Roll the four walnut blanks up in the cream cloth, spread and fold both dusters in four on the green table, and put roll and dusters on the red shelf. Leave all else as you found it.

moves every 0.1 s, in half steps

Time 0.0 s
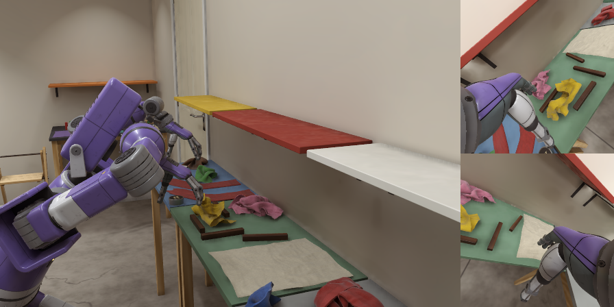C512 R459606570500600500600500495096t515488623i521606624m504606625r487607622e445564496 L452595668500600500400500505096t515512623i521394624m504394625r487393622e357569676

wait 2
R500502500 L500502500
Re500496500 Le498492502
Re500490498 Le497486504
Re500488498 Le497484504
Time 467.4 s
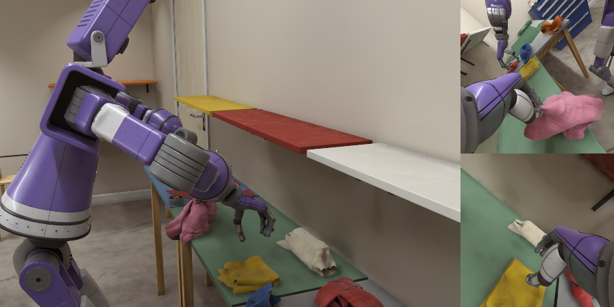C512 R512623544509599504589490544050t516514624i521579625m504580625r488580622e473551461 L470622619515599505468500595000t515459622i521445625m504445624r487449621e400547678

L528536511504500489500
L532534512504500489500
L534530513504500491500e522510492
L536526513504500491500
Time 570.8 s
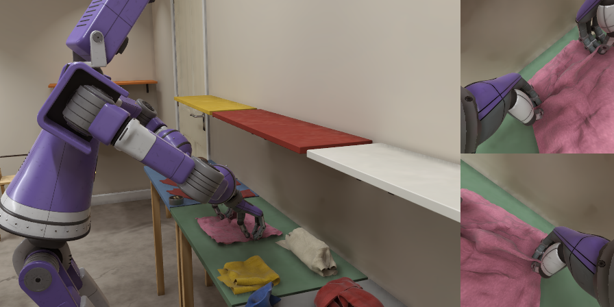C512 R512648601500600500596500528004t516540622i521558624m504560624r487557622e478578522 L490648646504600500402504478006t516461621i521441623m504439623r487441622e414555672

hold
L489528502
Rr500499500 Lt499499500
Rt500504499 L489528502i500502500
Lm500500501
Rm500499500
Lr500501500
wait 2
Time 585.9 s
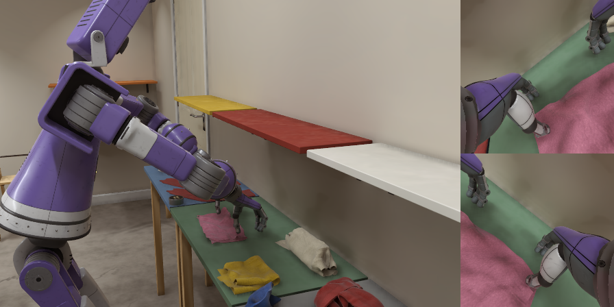C512 R511644607500600500592500538055t515512624i521581626m504582625r487582621e479576524 L495644654500600500403500475066t515493624i521412625m504413625r487412621e416551672

R501468494e514482488 L501470496499506504500
R503466486 L500468492499510506500
R502470476 L496472487501514506500
R503472464 L495476481500520508500
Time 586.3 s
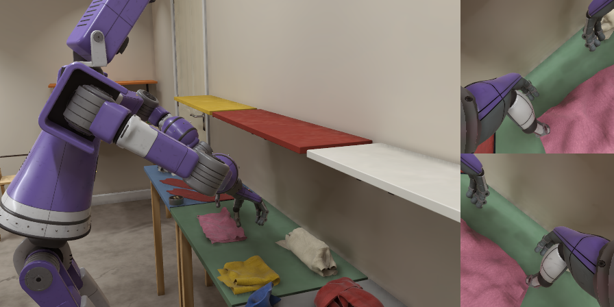C512 R511637604500600500592500538055t515512624i521581626m504582625r487582621e482572520 L495637653496600500402496482066t515493624i521412625m504413625r487412621e416545674

R505474454 L492480476500526508500e516464499
R506476446 L493482470500532510500e519464497
R506478444 L491484470500534510500e515474497
R505480444 L490486468500534510500e511484498
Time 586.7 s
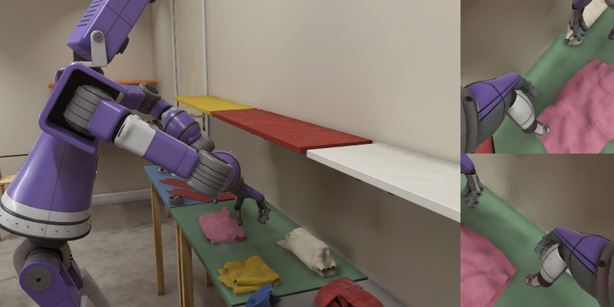C512 R512632595500600500592500538055t515512624i521581626m504582625r487582621e484570509 L493634648490599502400490501066t515493624i521412625m504413625r487412621e419539673

R505478442 L490484468500534510500e509488498
R505482440 L490488468500534510500e507494497
R507480442 L491488470501534506500
R506486444 L491494472499534504500
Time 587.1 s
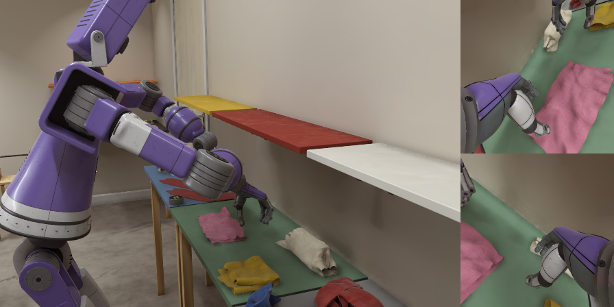C512 R514627581500600500592500538055t515512624i521581626m504582625r487582621e484567496 L491631640484599506405483528066t515493624i521412625m504413625r487412621e421537673

R506490446 L493496474499534504500
R506494448500502500500e494482454 L494496477498534502500
R508498449 L494498477496534499500
R507500450 L494502478496534497500
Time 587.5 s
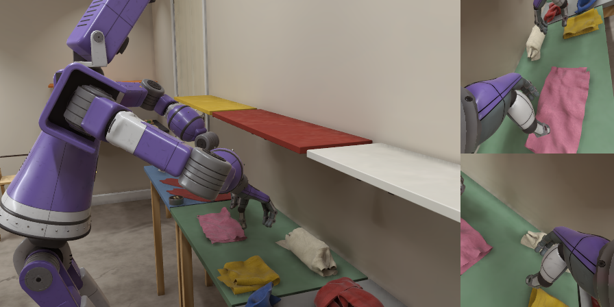C512 R515626571500600500593499538055t515512624i521581626m504582625r487582621e483563486 L490630636485598508414483548066t515493624i521412625m504413625r487412621e422536672

R507502450500502502500 L494504480497534495500
R507502450 L495504481495534495500
R507502450500502500500 L495506483495536495500
R507502450 L495506483495536495500
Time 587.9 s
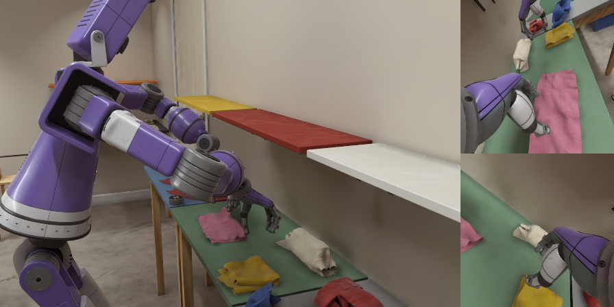C512 R517626559500600500593500536055t515512624i521581626m504582625r487582621e480561477 L489631631491599508431488571066t515493624i521412625m504413625r487412621e422540672

R507502450500502500500 L493506482495534495500
R507504452 L495506483495534493500e503518494
R507504454500502500500 L497510483495534495500
R506508458498504500500 L496518487493534495500
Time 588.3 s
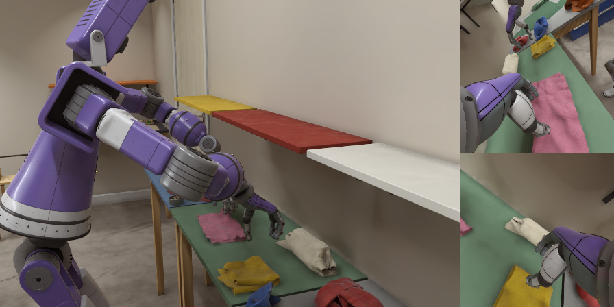C512 R518627550500600500594500535055t515512624i521581626m504582625r487582621e476558469 L488632628496600507448492585066t515493624i521412625m504413625r487412621e422545671

R504512466498506500500 L496524491491532496500
R503512474 L497520493493528497500
R501508482500504500500 L499516496494520497500
Re501494494 L500510498496510497500
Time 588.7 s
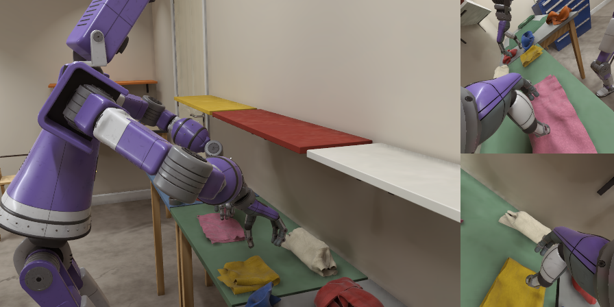C512 R519629543500600500595500533055t515512624i521581626m504582625r487582621e474558466 L487636625499600501467498594066t515493624i521412625m504413625r487412621e423551669

hold
R500500500
R500500500
Lt500501500m500499500r500499500
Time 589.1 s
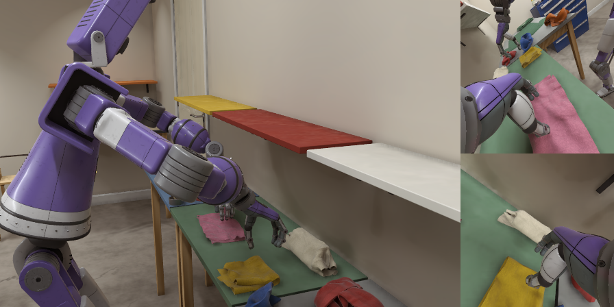C512 R519629542500600500595500531055t515512624i521581626m504582625r487582621e474558466 L487637625500600500470500595066t515493624i521412625m504413625r487412621e423552669

L498506502500502500500
L497510504
L497516504500504500500
L497518504500506500500
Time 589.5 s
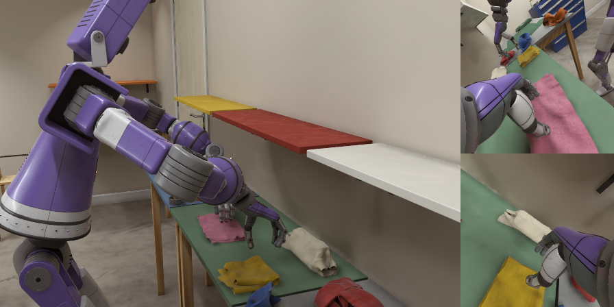C512 R519629542500600500595500532055t515512624i521581626m504582625r487582621e474558466 L487639626500600500472500596067t515494624i521412625m504412625r487411621e423553668

L497522506500506500500
L497522506500506500500
L497522506
L497522504498504500500
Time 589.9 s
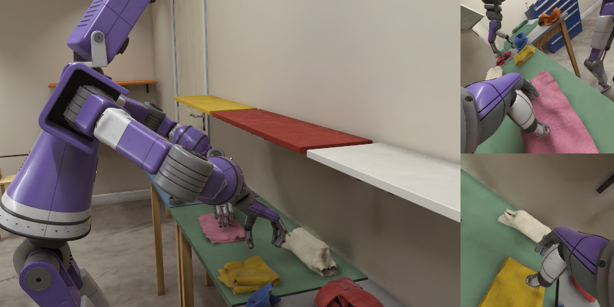C512 R519629542500600500595500532055t515512624i521581626m504582625r487582621e474558466 L486644627500600500475500597067t515494624i521412625m504412625r487411621e423557667

L499522504e506510491
L500522502
L500518500
L498514500
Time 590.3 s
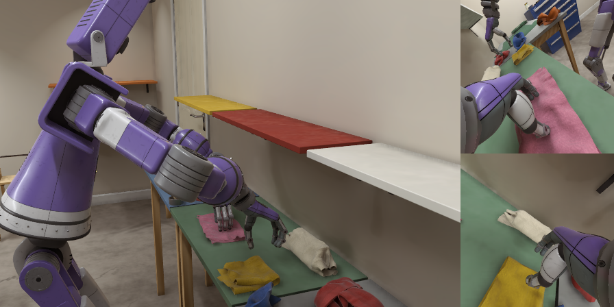C512 R519629542500600500595500532055t515512624i521581626m504582625r487582621e474557466 L486648627501600499476501597068t515495624i521412625m504412625r487411621e424559665

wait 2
Li500499500
hold
Lt500497500i500504500m500503500r500503500
Lt500491500i500510500m500508500r500509500
Lt500488500i500513500m500512500r500512500
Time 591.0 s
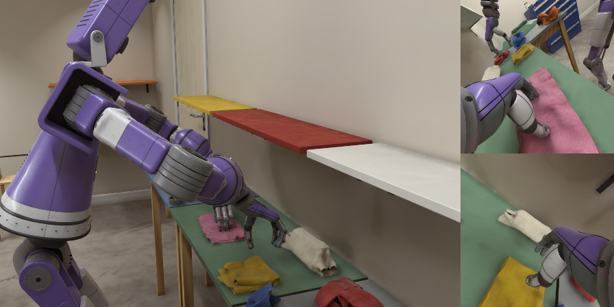C512 R519629542500600500595500532055t515512624i521581626m504582625r487582621e474558466 L486648627501600499476501597064t515494624i521416625m504414625r487415621e424559665

Lt500487500i500512500m500512500r500512500
Lt500488500i500507500m500511500r500506500
L498510502t500489500i500505500m500504500r500505500
Li500505500m500504500r500504500
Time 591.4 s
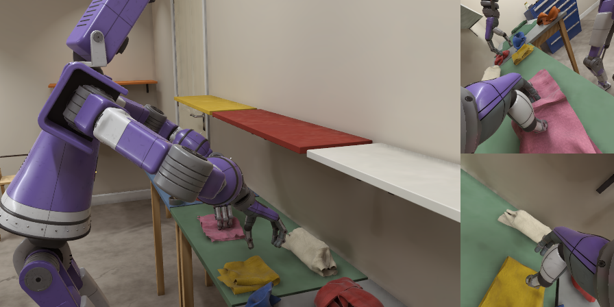C512 R519629542500600500595500532055t515512624i521581626m504582625r487582621e474558466 L486648627501600499476501597042t514484624i521426625m504427625r487426621e424559665

Lt501495500m500501500r500506500
L498510500t502488498i499508499m500505499r500506500
Lt502483497i499511498m500506499r500505500
Lt502483497i499511498m500506499r500504500
